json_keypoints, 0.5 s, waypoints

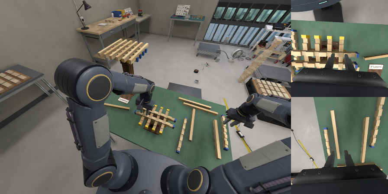R 420 -449 192, 0 0 -100, 19 98 0, 30. L 390 90 204, -10 4 -99, 26 97 1, 30. Base. Camera 49 14 771, 64 13 -76, 20 -98 0
{"right": {"points": [420.1, -449.1, 312.2, 415.2, -473.5, 192.2, 424.7, -424.2, 192.3]}, "left": {"points": [402.0, 85.3, 323.3, 396.4, 113.9, 204.2, 383.5, 65.4, 203.8]}, "base": [0.0, 0.0, 0.000]}

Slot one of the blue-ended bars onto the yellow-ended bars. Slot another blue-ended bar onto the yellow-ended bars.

{"right": {"points": [421.0, -454.3, 312.3, 415.7, -479.1, 192.4, 426.0, -430.0, 192.3]}, "left": {"points": [406.4, -105.7, 327.4, 388.9, -74.6, 210.1, 375.9, -123.1, 209.9]}, "base": [0.1, -0.1, -0.001]}
